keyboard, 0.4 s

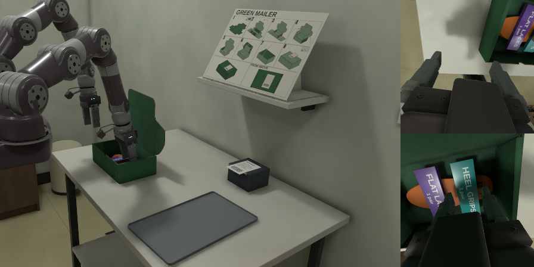R -251 571 1283, 14 98 10, 62 -1 -79, 54. L -441 487 1441, 11 98 -13, 60 -17 -78, 94. Base. Camera 632, 2 33 94, 100 -5 0

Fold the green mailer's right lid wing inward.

R> d29 r51 s28 q8 j3 z17
